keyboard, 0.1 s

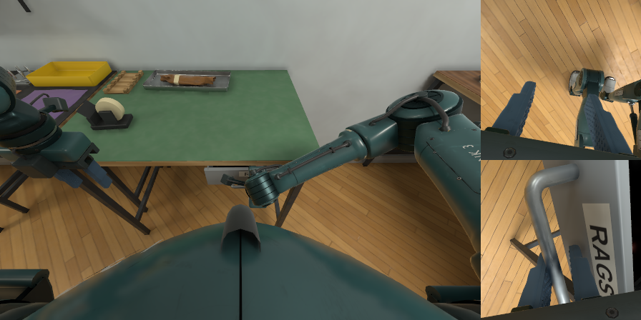R 47 496 305, 0 84 55, 0 -55 84, 20. L -319 309 200, 0 100 0, 100 0 0, 55. Base. Head 0 50. Camera 1232, 0 77 64, 100 0 0

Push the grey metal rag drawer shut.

R> w1 x1
